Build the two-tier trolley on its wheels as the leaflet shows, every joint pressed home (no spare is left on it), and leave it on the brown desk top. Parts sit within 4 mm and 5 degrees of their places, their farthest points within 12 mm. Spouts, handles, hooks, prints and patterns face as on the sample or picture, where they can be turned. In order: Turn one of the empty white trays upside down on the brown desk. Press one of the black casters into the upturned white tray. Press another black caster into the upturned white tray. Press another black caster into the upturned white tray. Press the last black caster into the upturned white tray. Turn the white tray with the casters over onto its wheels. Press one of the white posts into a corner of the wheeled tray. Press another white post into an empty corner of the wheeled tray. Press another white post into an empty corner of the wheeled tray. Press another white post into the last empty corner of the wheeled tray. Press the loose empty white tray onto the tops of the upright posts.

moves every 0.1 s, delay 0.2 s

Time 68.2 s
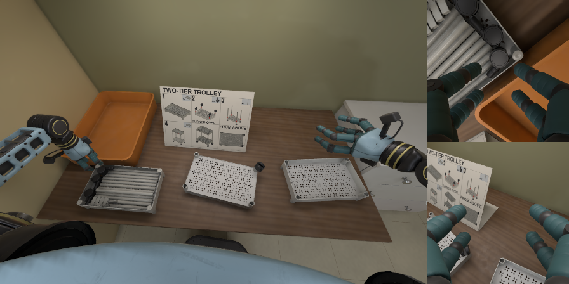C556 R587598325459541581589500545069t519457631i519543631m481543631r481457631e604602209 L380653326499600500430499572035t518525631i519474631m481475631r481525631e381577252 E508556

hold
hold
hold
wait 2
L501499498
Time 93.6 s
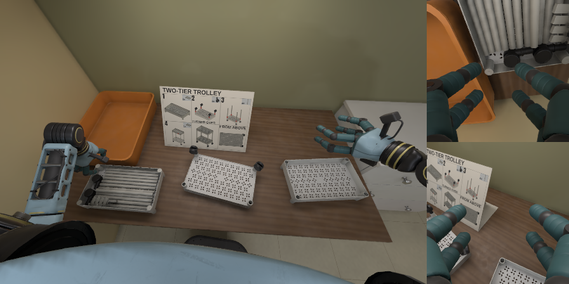C556 R587598325459541581589500546069t519457631i519543631m481543631r481457631e603602209 L384649322479597506474501403036t519526631i519474631m481474631r481526631e407609243 E508556

L481521489497488485500
L487527492498492490500
L492528496499495495500
L497520498
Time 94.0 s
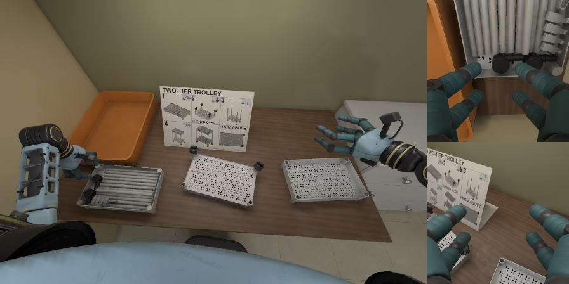C556 R587598325459541581589500546069t519457631i519543631m481543631r481457631e604602209 L377654318497600501489500401036t519526631i519474631m481474631r481526631e406609247 E508556

hold
hold
hold
L500500499
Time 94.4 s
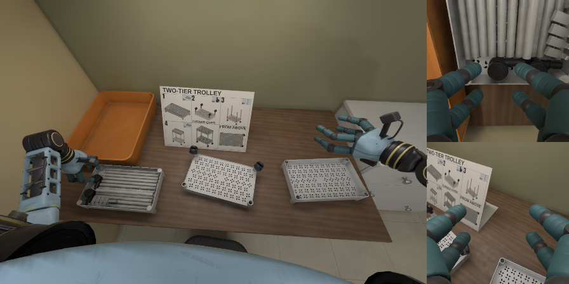C556 R587598325459541581589500545069t519457631i519543631m481543631r481457631e604602209 L376661317500600500492500400036t519526631i519474631m481474631r481526631e407609248 E508556

hold
L500506499t500502500i500497500m500497500r500503500
L500515498
L501524497t500502500
L500527497i500499500
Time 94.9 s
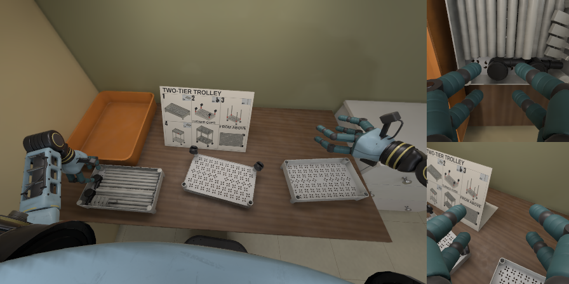C556 R587598325459541581589500545069t519457631i519543631m481543631r481457631e604602209 L376661317500600500492500400037t519527631i519474631m481474631r481526631e407609247 E508556

L500527497
L500524498500500500500
L500519499
hold
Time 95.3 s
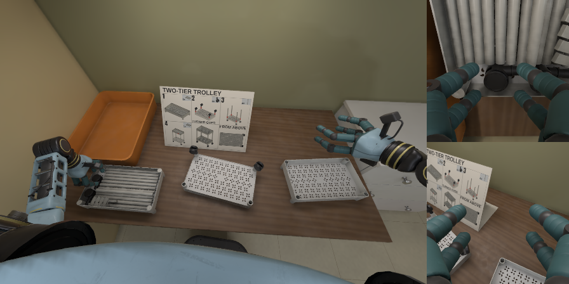C556 R587598325459541581589500546069t519457631i519543631m481543631r481457631e604602209 L376670317500600500492500400040t519528631i519472631m481472631r481528631e408610248 E508556

hold
hold
Lt500495500i500505500m500505500r500495500
hold
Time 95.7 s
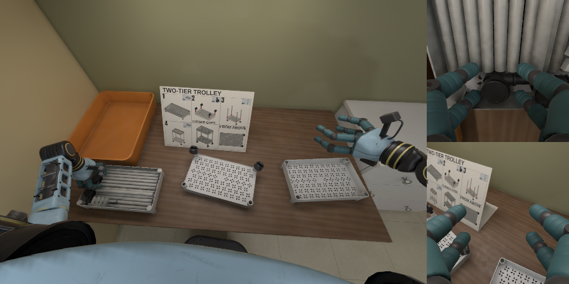C556 R587598325459541581589500545069t519457631i519543631m481543631r481457631e604602209 L376675317500600500492500400041t519528631i519472631m481472631r481528631e409610249 E508556

Lt500495500i500505500m500505500r500495500
Lt500495500i500505500m500505500r500495500
Lt500495500i500505500m500505500r500495500
Lt500495500i500505500m500505500r500495500
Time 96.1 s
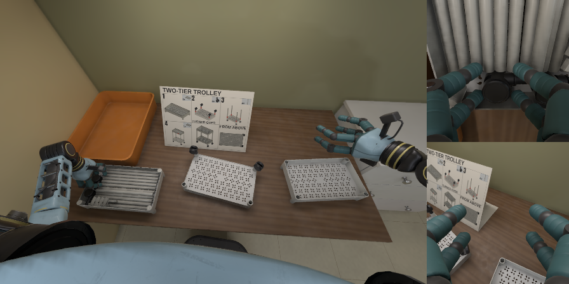C556 R587598325459541581589500545069t519457631i519543631m481543631r481457631e604602209 L376675317500600500492500400032t519524631i519476631m481476631r481524631e409610249 E508556

Lt500495500i500504500m500505500r500495500
Lt500495500i500504500m500505500r500495500
Lt500496500i500504500m500501500r500495500
Lt500495500i500504500m500499500r500495500
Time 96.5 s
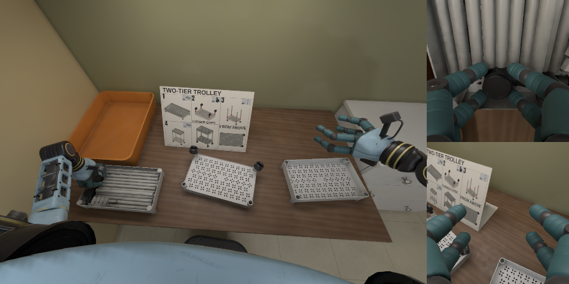C556 R587598325459541581589500545069t519457631i519543631m481543631r481457631e604602209 L376675317500600500492500400021t519518631i519481631m481480631r481519631e409610248 E508556

Lt500501500i500505500r500499500
Lt500495498i500509497m500512496r500490496
Lt500483492i500526487m500530486r500473486
Lt500473484i500538473m500542473r500460472
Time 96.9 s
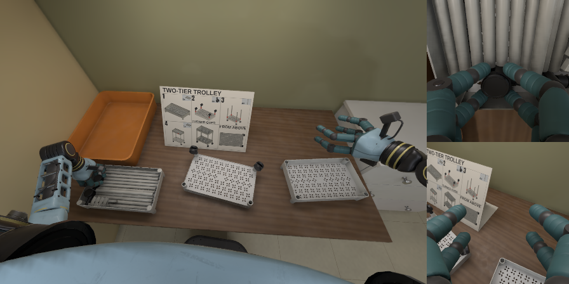C556 R587598325459541581589500545069t519457631i519543631m481543631r481457631e604602209 L376675317500600500492500400013t519513631i519485631m481481632r481515632e409610249 E508556

L500497499t500474483i500538471m500542469r500458467
L501492499t498480486i500531475r500458468
L500484499t497483489
L500476499
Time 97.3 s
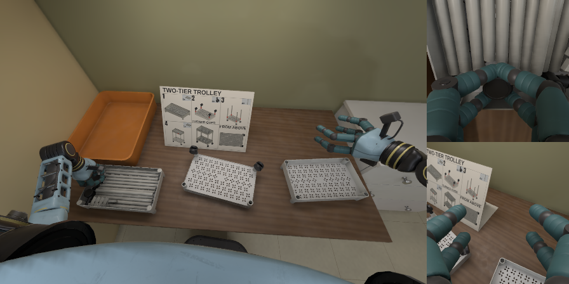C556 R587598325459541581589500545069t519457631i519543631m481543631r481457631e604602209 L376675317500600500492500400000t521503626i519495627m481486630r481515631e409610248 E508556

L500472499
L500471499
L500477499
L500486499
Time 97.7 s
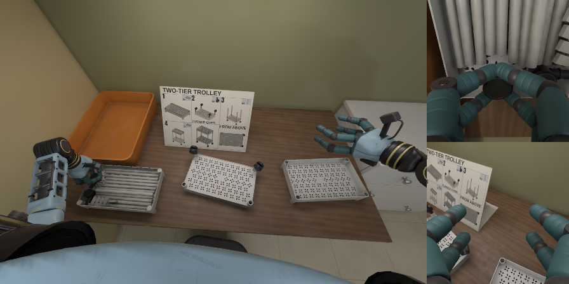C556 R587598325459541581589500546069t519457631i519543631m481543631r481457631e604602209 L376668317500600500492500400000t521503626i519494627m481486630r481515631e408610247 E508556

hold
hold
L500499499
hold
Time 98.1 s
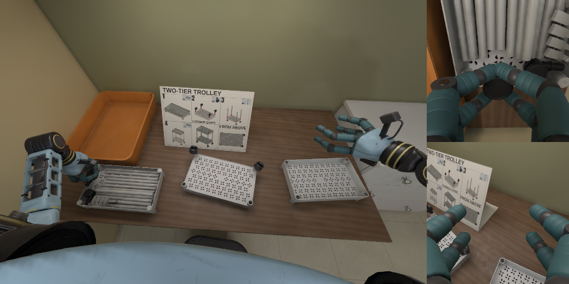C556 R587598325459541581589500545069t519457631i519543631m481543631r481457631e604602209 L376662317500600500492500400000t521503626i519494627m481486630r481515631e407609247 E508556

hold
hold
L501499499
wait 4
L503488499
L509477500502502500500
L527474501506506500500
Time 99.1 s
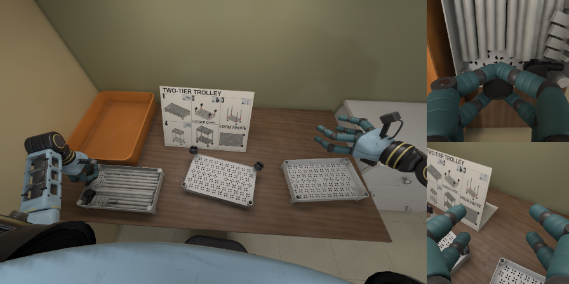C556 R587598325459541581589500545069t519457631i519543631m481543631r481457631e604602209 L376662317500600500492500400000t521503626i519494627m481486630r481514631e407609247 E508556

L546480502511511500500
L562488503514515500500
L569493505516517500500
L571496505516518500500
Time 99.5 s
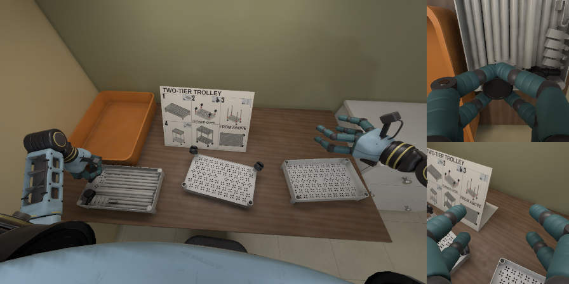C556 R587598325459541581589500545069t519457631i519543631m481543631r481457631e604602209 L386655318500600508484508402000t521503626i519494627m481486630r481514631e409610243 E508556

L571497505516517500500e528508471
L571498503516517499500e527506472
L571498502516517497500e525504473
L571498500515518496500e522501474
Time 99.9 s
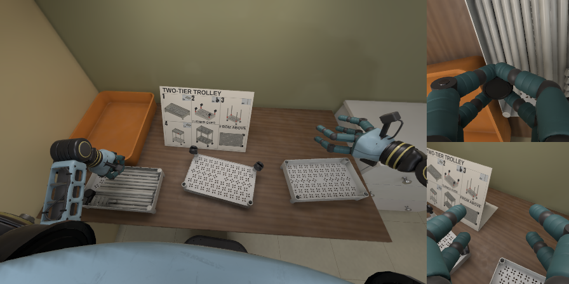C556 R587598325459541581589500545069t519457631i519543631m481543631r481457631e603602209 L409653320502597525465524409000t521503626i519494627m481486630r481514631e417614233 E508556

L571498498514518495500
L571499496512517494500
L571499495511517493500
L570499493510517492500
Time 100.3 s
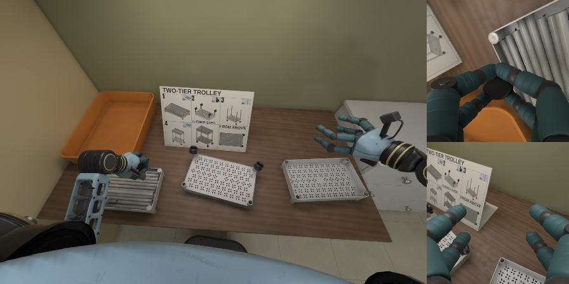C556 R587598325459541581589500545069t519457631i519543631m481543631r481457631e603602209 L433653321512591540450540423000t521503626i519494627m481486630r481514631e425615225 E508556

L570500492509518491500
L569500490508518490500e512499490
L569501489508517490500
L569500488507517489500
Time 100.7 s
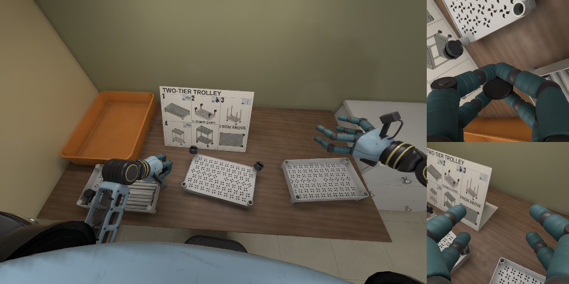C556 R587598325459541581589500545069t519457631i519543631m481543631r481457631e603602209 L457652319527585546440552439000t521503626i519494627m481486630r481514631e429614220 E508556

L569500487507517489500
L568501486506517488500
L567502484504517487500e508503504
L567502481502517485500e509504506
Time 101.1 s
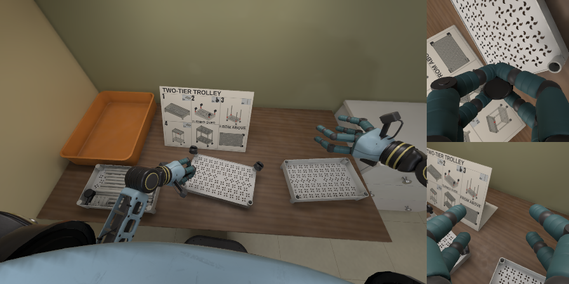C556 R587598325459541581589500545069t519457631i519543631m481543631r481457631e603602209 L480652316546576546437564456000t521503626i519494627m481486630r481514631e433614218 E508556

L566503478500516484500e510504508
L564504475497515482500e508504509
L562504473495515481500e508505511
L559505472494514481500e509505512
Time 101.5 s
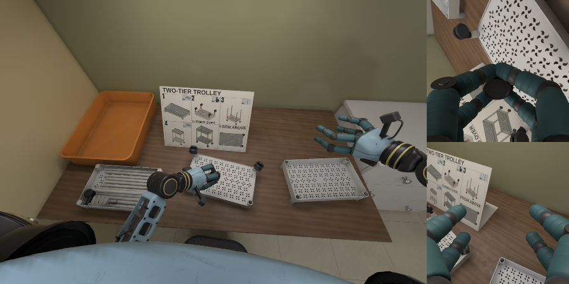C556 R587598325459541581589500545069t519457631i519543631m481543631r481457631e603602209 L501652311563568539440573468000t521503626i519494627m481486630r481514631e436615219 E508556

L557505472493513481500e511505513
L554507472493512481500e513505514
L549509475493512483500e514505515
L538515482495509488500
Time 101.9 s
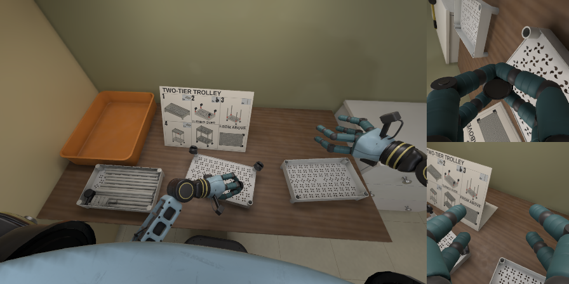C556 R587598325459541581589500545069t519457631i519543631m481543631r481457631e603602209 L524654301582552522454584472000t521503626i519494627m481486630r481514631e439617222 E508556

L526519489497505493500
L514516495498502496500
hold
hold
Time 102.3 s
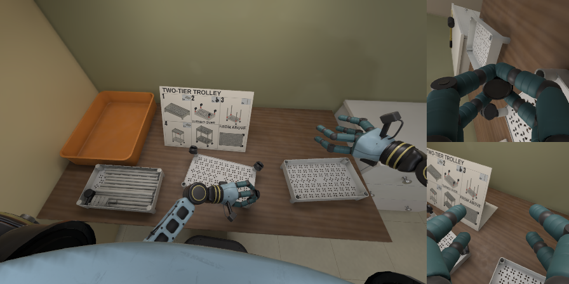C556 R587598325459541581589500545069t519457631i519543631m481543631r481457631e603602209 L537658295590542512463588471000t521503626i519494627m481486630r481514631e444618227 E508556

L499501499
hold
hold
hold
hold
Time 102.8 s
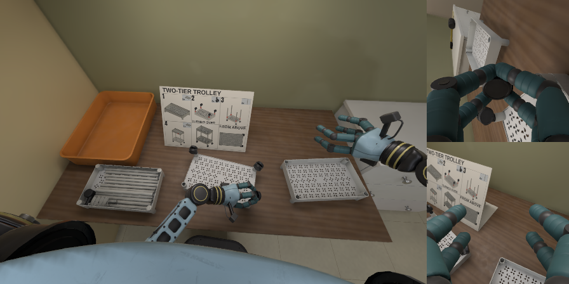C556 R586598325459541581589500545069t519457631i519543631m481543631r481457631e603602209 L538660295591541511464589471000t521503626i519494627m481486630r481514631e445618228 E508556

L498500500
hold
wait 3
L499502499499500500500
L500504499497500500500
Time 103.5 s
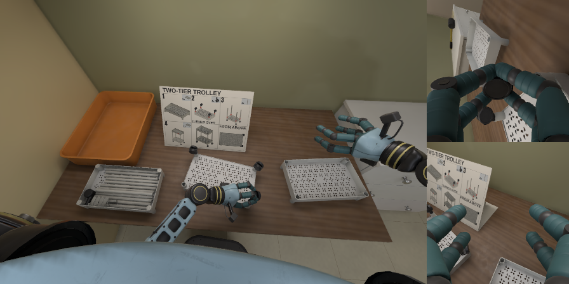C556 R586598325459541581589500545069t519457631i519543631m481543631r481457631e603602209 L538660295591541511464589471000t521503626i519494627m481486630r481514631e445618228 E508556

L501505499
L502504500
L502503500
L503503500
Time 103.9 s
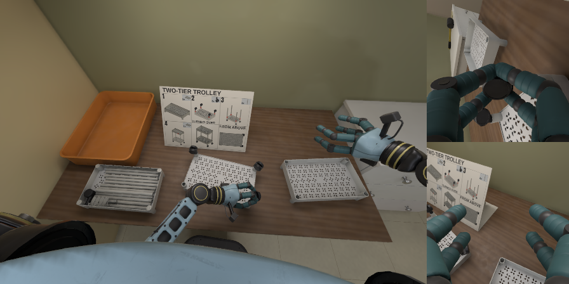C556 R586598325459541581589500545069t519457631i519543631m481543631r481457631e603602209 L538661295591541510464588468000t521503626i519494627m481486630r481514631e445618229 E508556

L502502500501500498500
L502501500501499495500
L499502499501500491500
L497502498501500486500
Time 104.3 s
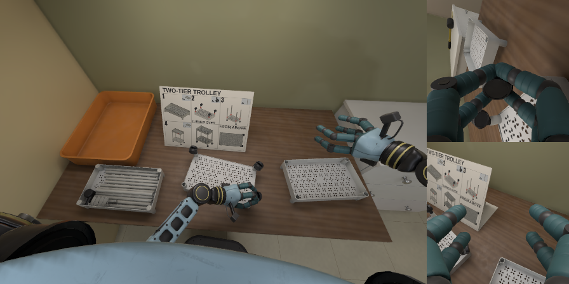C556 R586598325459541581589500545069t519457631i519543631m481543631r481457631e603602209 L539662295591540510465588469000t521503626i519494627m481486630r481514631e446619230 E508556

L493503498502500483500
L492504499502500481500
L490504499502500480500
L491504499502500481500
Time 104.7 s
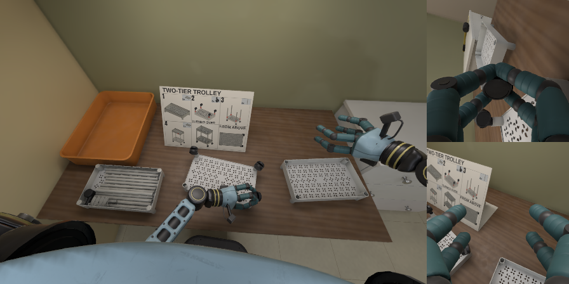C556 R586598325459541581589500545069t519457631i519543631m481543631r481457631e603602209 L539663295596525511479593470000t521503626i519494627m481486630r481514631e446619230 E508556

L491504499502500484500
L493504499502500488500
L495503499501500493500
hold
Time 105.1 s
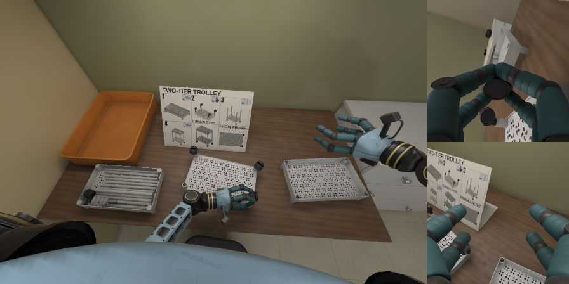C556 R587598325459541581589500545069t519457631i519543631m481543631r481457631e603602209 L536663295599504511499596472000t521503626i519494627m481486630r481514631e449619233 E508556

hold
hold
L498503499
L498505499t498483489m500540471r500458469
Lt498490494i500523485m500532480r500467479
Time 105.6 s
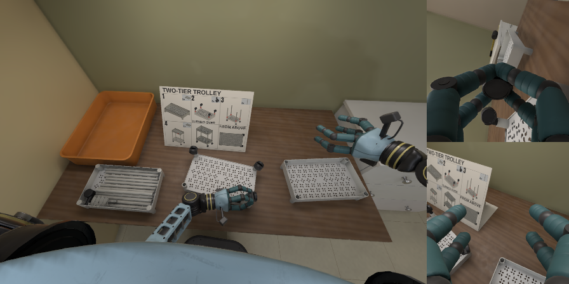C556 R586598325459541581589500545069t519457631i519543631m481543631r481457631e603602209 L535664295599500511503596473000t521503626i519494627m481486630r481514631e450619234 E508556

L499502499t498504501i500504498m500512494r500487494
L499500499500500501500t498515505i500488503m500496500r500503500
L499500500500500503500t498517505i500486504m500494501r500506500
L499499500499500510500t499516504i500484504m500495501r500506500
